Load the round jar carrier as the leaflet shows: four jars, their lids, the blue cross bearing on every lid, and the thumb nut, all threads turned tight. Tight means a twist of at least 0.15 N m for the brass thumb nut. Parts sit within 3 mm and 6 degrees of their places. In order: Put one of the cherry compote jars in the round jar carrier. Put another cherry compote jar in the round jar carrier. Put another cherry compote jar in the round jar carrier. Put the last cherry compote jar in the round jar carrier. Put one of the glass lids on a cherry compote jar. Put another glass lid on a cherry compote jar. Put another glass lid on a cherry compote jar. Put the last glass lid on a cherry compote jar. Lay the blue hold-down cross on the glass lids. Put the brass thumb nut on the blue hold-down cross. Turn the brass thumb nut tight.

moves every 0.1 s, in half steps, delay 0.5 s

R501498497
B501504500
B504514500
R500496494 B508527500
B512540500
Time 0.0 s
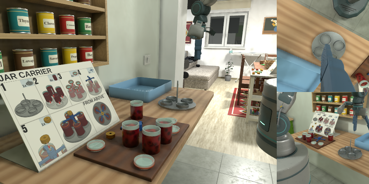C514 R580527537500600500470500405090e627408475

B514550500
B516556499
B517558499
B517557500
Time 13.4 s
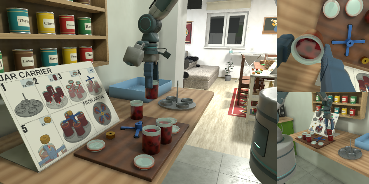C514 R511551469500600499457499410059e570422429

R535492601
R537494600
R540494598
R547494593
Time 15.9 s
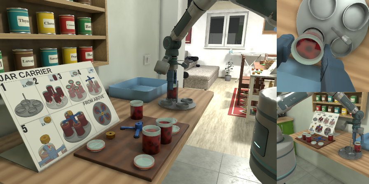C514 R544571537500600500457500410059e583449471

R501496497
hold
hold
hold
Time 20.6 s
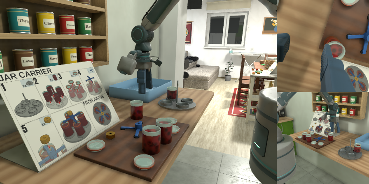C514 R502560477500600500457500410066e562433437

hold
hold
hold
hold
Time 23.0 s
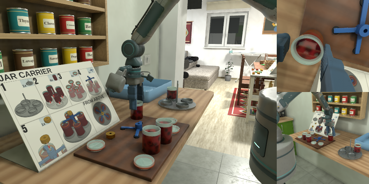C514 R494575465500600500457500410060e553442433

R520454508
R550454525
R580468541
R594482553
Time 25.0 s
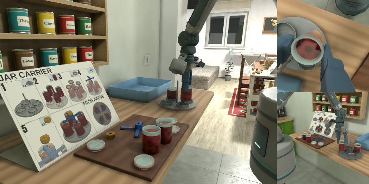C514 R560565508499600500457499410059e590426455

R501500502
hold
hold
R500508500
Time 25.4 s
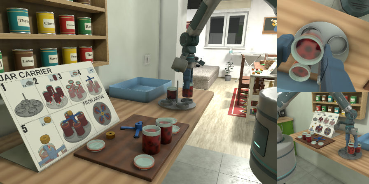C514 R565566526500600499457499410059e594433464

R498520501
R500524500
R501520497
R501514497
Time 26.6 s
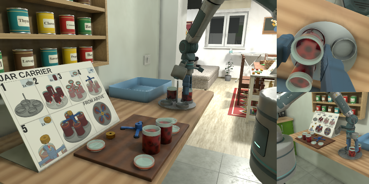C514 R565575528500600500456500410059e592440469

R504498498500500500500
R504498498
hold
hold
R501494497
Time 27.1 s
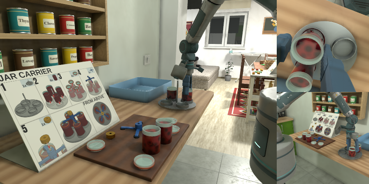C514 R564575528500600500456500410066e592440469

R500484496
R499464494
R498446487
R490436465
R478438440500502500500
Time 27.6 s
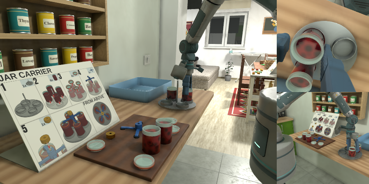C514 R564575528500600500456500410066e592440469

R469458417
R464482404500504500500
R461496399
R460498399
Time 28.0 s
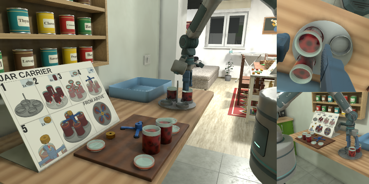C514 R564567526500600500456500410066e593436466

R462498400498502501500
R462498400498504501500
R461498399498504501500
R462498398498504501500
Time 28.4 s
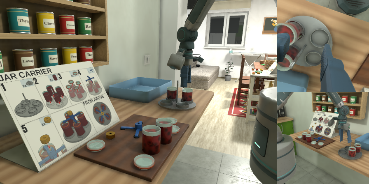C514 R556560508500600501454501411066e591425454

R462498400
R461498400500502500500
R461498398500504500500
R461498398498504501500
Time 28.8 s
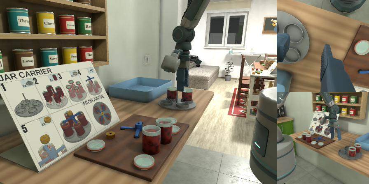C514 R547560484500600501452501412066e585419441

R461498400
R460498400498502501500
R460498400498504501500
R461498400
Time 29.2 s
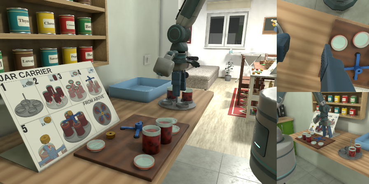C514 R539560465500600501450501413066e581417433

R462498399498502501500
R460498400498502501500
R461500402498504501500
R463502407
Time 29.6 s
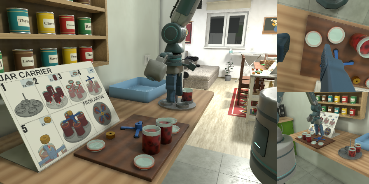C514 R530560444500600501448501414066e575415421

R474512433498502501500
R485522462
R494518487
R499506498
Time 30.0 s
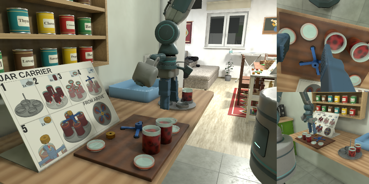C514 R521560422500600501446501416066e571415410

hold
hold
hold
hold
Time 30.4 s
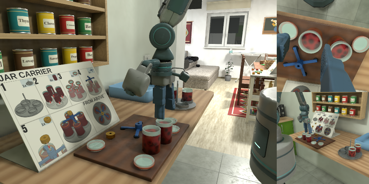C514 R516564409500600501445501416066e566417402

hold
hold
R504498502
hold
hold
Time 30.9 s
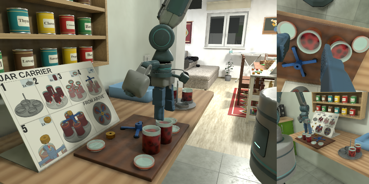C514 R516564410500600500445500416066e565418402

hold
R502510499
R502524499
R500532500
R501532502
R503530501
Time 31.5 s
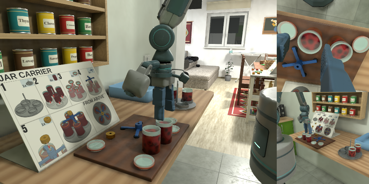C514 R516564410500600500445500416066e565418402

R503526501
R504514502
R505502504
hold
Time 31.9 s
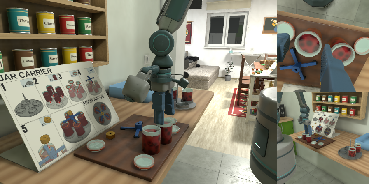C514 R516569410500600500445500416066e562421403

hold
R503498501500500500478
hold
hold
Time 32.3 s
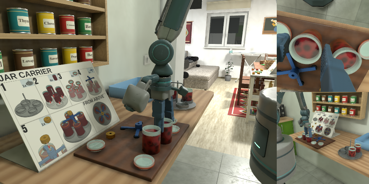C514 R516575410500600500445500416066e558425404

hold
hold
hold
R502474503
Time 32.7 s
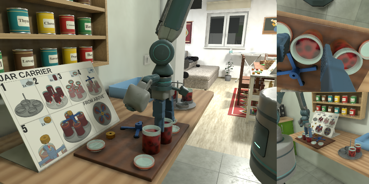C514 R517575410500600500445500416065e558424404

R504450514
R508442545
R514450577
R517470599
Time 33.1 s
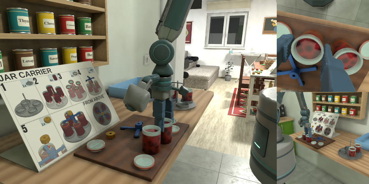C514 R517575411500600500445500416058e558424404

R517488606
R518496608
R518498608
R520498607
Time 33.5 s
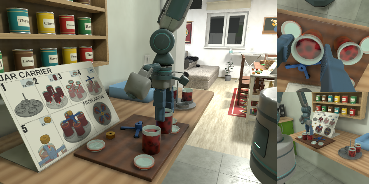C514 R518566417499600500445500416058e564419406

R518498608
R518498608
R518498608
R517498606
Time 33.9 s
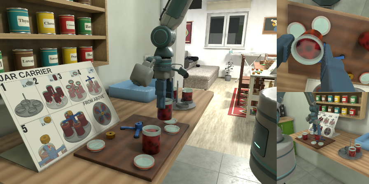C514 R521563440500600499445499416058e568419417

R517498606
R517498606
R517498606
R517496606
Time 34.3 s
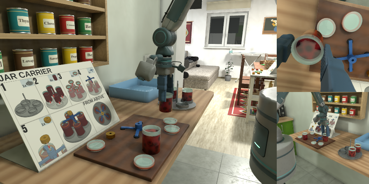C514 R525564463500600499445499416058e571422430

R517496606
R519498605
R517500599
R511508572
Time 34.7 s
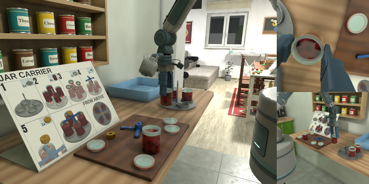C514 R528564486500600499445499416058e574427442

R508516541
R504512514
R501500502
R501494497500500500500
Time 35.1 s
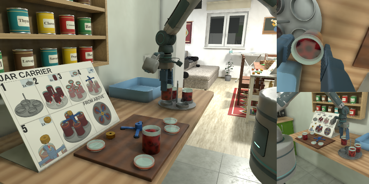C514 R533564512500600499445499416058e577436457

hold
hold
hold
hold
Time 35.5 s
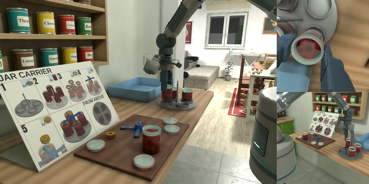C514 R533567518500600500445500416058e577440460

R501496494
R501494494
R501494494
hold
hold
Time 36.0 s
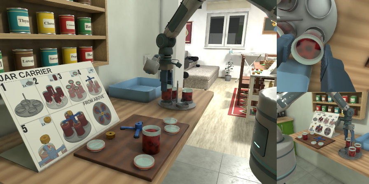C514 R533567518500600500445500416058e577440460

hold
R503508498
R503520498
R502524499
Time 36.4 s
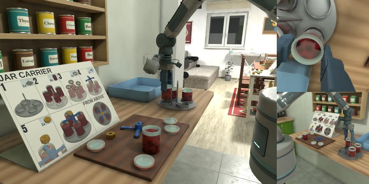C514 R533567518500600500445500416058e577440460

R501520497
R502516496
R502512496
hold
R501498497
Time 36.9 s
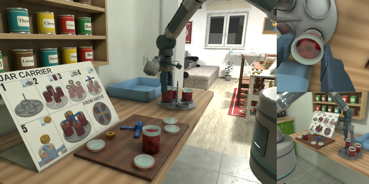C514 R533570518500600500445500416058e576442461

hold
hold
R502498499500500500510
R502498499500500500507
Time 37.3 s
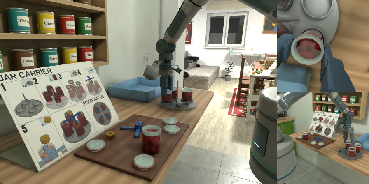C514 R533574518500600500445500416058e575444462

hold
R502498496
hold
hold
hold
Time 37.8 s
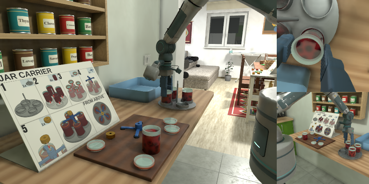C514 R533574518500600500445499416058e575445462

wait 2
R501492497
R499484496
R500464493
R498446487
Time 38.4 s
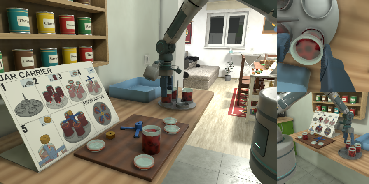C514 R533575518500600500445500416066e575445462

R493436464
R487438437500498500500
R482458411
R480482399500496500500
R478496395
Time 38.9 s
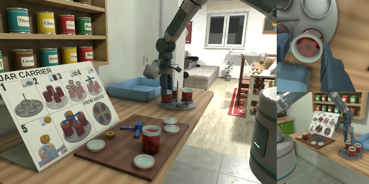C514 R533570517500600500445500416066e577440460

R479498395500498500500
R478498393500496500500
R479498393
R478498394498496501500
